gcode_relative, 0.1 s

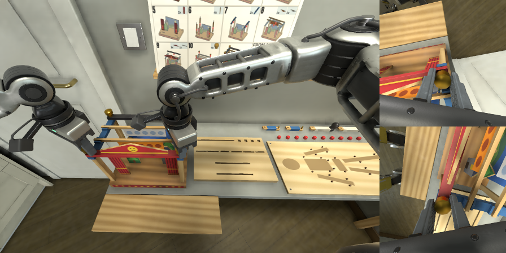R 360 -10 242, 0 0 -100, 94 34 0, 26. L 396 258 240, 0 0 -100, 53 85 0, 26. Base. Head -7 47. Camera 119 -10 598, 68 -8 -73, -12 -99 0

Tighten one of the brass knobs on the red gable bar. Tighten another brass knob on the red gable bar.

T1 G91 G1 X0.0 Y0.0 Z0.0 A0.0 B0.0 C0.0 S15.9
T2 G91 G1 X0.0 Y0.0 Z0.0 A0.0 B0.0 C0.0 S15.9
